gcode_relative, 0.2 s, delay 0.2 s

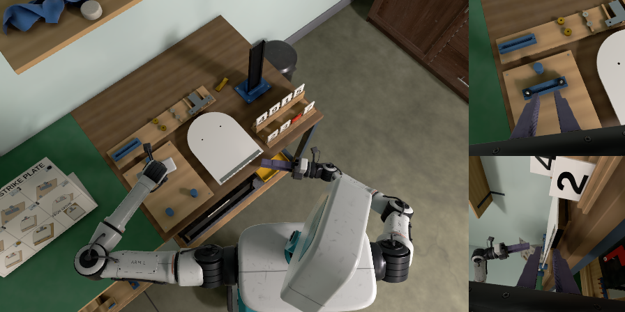R 465 46 52, 19 98 -3, 3 -4 -100, 24. L 417 457 134, 33 17 -93, 47 -88 0, 30. Base. Camera -6 170 1388, 35 0 -94, -3 -100 -1

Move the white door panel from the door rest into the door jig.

T1 G91 G1 X0.0 Y1.1 Z-0.3 A0.1 B0.2 C0.1 S24.1
